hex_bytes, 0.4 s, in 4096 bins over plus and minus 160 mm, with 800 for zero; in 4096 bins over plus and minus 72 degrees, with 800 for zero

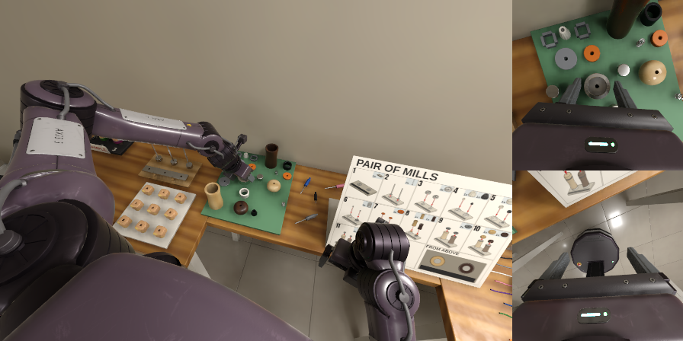R 223 587 155, 0 100 0, 84 0 -55, 110. L -45 634 523, 27 89 37, 80 0 -60, 61. Base. Head 33 49. Camera 676, 0 76 65, 100 0 0

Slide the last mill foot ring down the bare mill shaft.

8008008008008008000007B68058917FC7FD8069D2800800800800800
